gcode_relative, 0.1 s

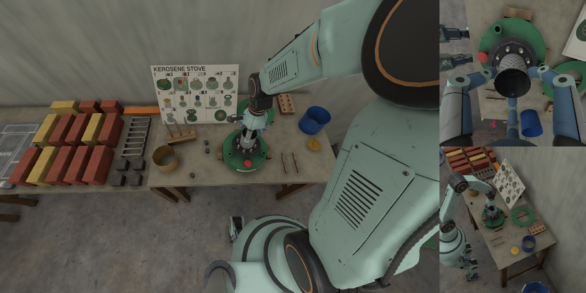R 388 85 189, 1 0 -100, 93 -36 1, 61, tips 0 -39 146, 33 19 146, -33 19 146. Base. Head 0 62. Camera 35 210 747, 46 0 -89, 0 -100 0

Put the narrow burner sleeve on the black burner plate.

G91 G1 X-0.1 Y-0.2 Z-3.8 A0.0 B0.0 C0.0 S45.8
